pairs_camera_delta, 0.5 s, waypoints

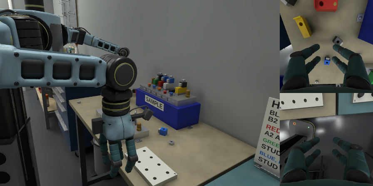R -54 167 455, -2 95 30, 47 28 -84, 32, tips 19 -24 131, 19 24 131, -19 24 131, -19 -24 131. L -107 -47 1283, -3 96 29, 51 26 -82, 31, tips 19 24 131, 19 -24 131, -19 -24 131, -19 23 131. Base. Camera 1288, 2 -95 -30

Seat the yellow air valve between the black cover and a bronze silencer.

R: position x=+0 y=+0 z=+0 grip=-1 thumb thumb_x=+0 thumb_y=+0 thumb_z=+0 index index_x=+0 index_y=+0 index_z=+0 middle middle_x=+0 middle_y=+0 middle_z=+0 ring ring_x=+0 ring_y=+0 ring_z=+0 | L: position x=+20 y=+0 z=+105 rotation rx=+1.2 ry=-15.6 rz=-4.9 grip=-1 thumb thumb_x=+0 thumb_y=+0 thumb_z=+0 index index_x=+0 index_y=+0 index_z=+0 middle middle_x=+0 middle_y=+0 middle_z=+0 ring ring_x=+0 ring_y=+0 ring_z=+0 | base forward=+0 left=+0 turn_left=+0.0
